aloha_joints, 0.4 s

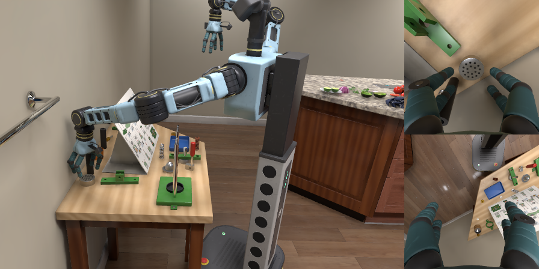R joints -6 133 42 110 -38 98 134, 343 -227 1241, 0 0 -100, 0 100 0, 112, tips 19 -66 131, 19 66 131, -19 66 131, -19 -66 131. L joints 65 62 -81 66 -95 68 86, 520 474 825, 8 -1 -100, 13 99 0, 61, tips 19 39 131, 19 -38 131, -19 -39 131, -19 38 131. Torso joints 710. Base. Camera -354 1243 1455, 41 -83 -39, -88 -47 6
[1.133, 1.083, -1.418, 1.146, -1.655, 1.193, 1.499, 0.54, 0.019, 0.039, 0.131, 0.019, -0.038, 0.131, -0.019, -0.039, 0.131, -0.019, 0.038, 0.131, -0.111, 2.329, 0.738, 1.926, -0.663, 1.711, 2.338, 1.00, 0.019, -0.066, 0.131, 0.019, 0.066, 0.131, -0.019, 0.066, 0.131, -0.019, -0.066, 0.131, 0.710, 0.000, 0.000, 0.000]

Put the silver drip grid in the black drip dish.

[1.068, 1.020, -1.427, 1.049, -1.646, 1.114, 1.453, 0.55, 0.019, 0.039, 0.132, 0.019, -0.038, 0.131, -0.019, -0.038, 0.131, -0.019, 0.038, 0.131, -0.110, 2.329, 0.738, 1.926, -0.663, 1.711, 2.339, 1.00, 0.019, -0.066, 0.131, 0.019, 0.066, 0.131, -0.019, 0.066, 0.131, -0.019, -0.066, 0.131, 0.710, 0.000, 0.000, 0.000]
